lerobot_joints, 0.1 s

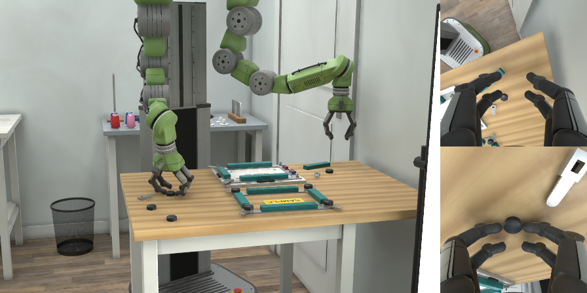R joints 26 -24 60 56 139 134 -108, 374 -301 3, -15 23 -96, -84 -55 0, 30, tips 18 -24 130, 18 21 130, -18 21 131, -18 -21 131. L joints 30 -24 74 58 54 -140 -111, 414 392 117, 0 0 -100, 71 71 0, 41, tips 19 29 147, 18 -28 147, -18 -28 146, -18 29 146. Torso joints 750. Base. Camera 1862 -1165 509, -80 56 -20, 57 82 0
{"right_j1.pos": 26.2, "right_j2.pos": -23.6, "right_j3.pos": 60.3, "right_j4.pos": 55.6, "right_j5.pos": 138.6, "right_j6.pos": 134.4, "right_j7.pos": -107.9, "right_grip.pos": 24, "right_thumb_x.pos": 18.5, "right_thumb_y.pos": -24.3, "right_thumb_z.pos": 130.0, "right_index_x.pos": 18.4, "right_index_y.pos": 21.5, "right_index_z.pos": 129.7, "right_middle_x.pos": -18.4, "right_middle_y.pos": 20.6, "right_middle_z.pos": 130.8, "right_ring_x.pos": -18.4, "right_ring_y.pos": -20.9, "right_ring_z.pos": 130.8, "left_j1.pos": 30.4, "left_j2.pos": -23.7, "left_j3.pos": 74.2, "left_j4.pos": 58.5, "left_j5.pos": 54.2, "left_j6.pos": -140.3, "left_j7.pos": -111.3, "left_grip.pos": 33, "left_thumb_x.pos": 18.6, "left_thumb_y.pos": 29.0, "left_thumb_z.pos": 146.9, "left_index_x.pos": 18.4, "left_index_y.pos": -28.5, "left_index_z.pos": 146.9, "left_middle_x.pos": -18.4, "left_middle_y.pos": -28.3, "left_middle_z.pos": 146.4, "left_ring_x.pos": -18.4, "left_ring_y.pos": 28.7, "left_ring_z.pos": 146.5, "t1.pos": 750.3, "forward.pos": 0.0, "left.pos": 0.0, "turn_left.pos": 0.0}

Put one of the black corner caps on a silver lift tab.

{"right_j1.pos": 26.2, "right_j2.pos": -23.4, "right_j3.pos": 60.1, "right_j4.pos": 55.4, "right_j5.pos": 138.8, "right_j6.pos": 134.2, "right_j7.pos": -107.9, "right_grip.pos": 12, "right_thumb_x.pos": 18.4, "right_thumb_y.pos": -17.2, "right_thumb_z.pos": 127.4, "right_index_x.pos": 18.4, "right_index_y.pos": 8.4, "right_index_z.pos": 125.2, "right_middle_x.pos": -18.4, "right_middle_y.pos": 7.6, "right_middle_z.pos": 125.1, "right_ring_x.pos": -18.4, "right_ring_y.pos": -7.9, "right_ring_z.pos": 125.1, "left_j1.pos": 30.4, "left_j2.pos": -23.6, "left_j3.pos": 74.2, "left_j4.pos": 58.4, "left_j5.pos": 54.2, "left_j6.pos": -140.3, "left_j7.pos": -111.3, "left_grip.pos": 33, "left_thumb_x.pos": 18.6, "left_thumb_y.pos": 29.2, "left_thumb_z.pos": 146.9, "left_index_x.pos": 18.4, "left_index_y.pos": -28.5, "left_index_z.pos": 146.9, "left_middle_x.pos": -18.4, "left_middle_y.pos": -28.4, "left_middle_z.pos": 146.3, "left_ring_x.pos": -18.4, "left_ring_y.pos": 28.8, "left_ring_z.pos": 146.4, "t1.pos": 750.2, "forward.pos": 0.0, "left.pos": 0.0, "turn_left.pos": 0.0}
